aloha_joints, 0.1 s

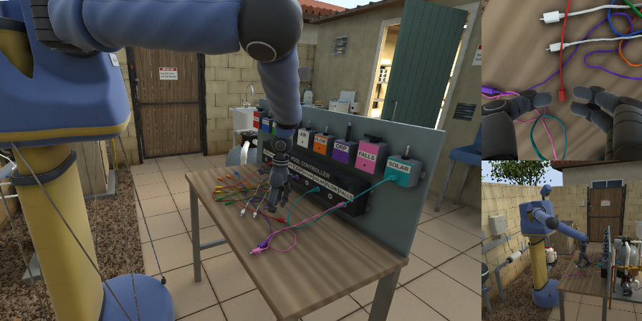R joints 88 46 -120 102 -60 -8 103, 698 -328 60, 0 0 -100, 75 66 0, 30, tips 0 -27 159, 15 26 160, -15 25 160. Torso joints 866. Base. Camera 278 -1074 550, 31 89 -33, 94 -33 2
[1.543, 0.811, -2.100, 1.780, -1.040, -0.133, 1.790, 0.20, 0.000, -0.027, 0.159, 0.015, 0.026, 0.160, -0.015, 0.025, 0.160, 0.866, 0.000, 0.000, 0.000]

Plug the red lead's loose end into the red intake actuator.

[1.510, 0.800, -2.109, 1.742, -1.004, -0.142, 1.763, 0.20, 0.000, -0.028, 0.159, 0.015, 0.026, 0.160, -0.015, 0.025, 0.160, 0.866, 0.000, 0.000, 0.000]
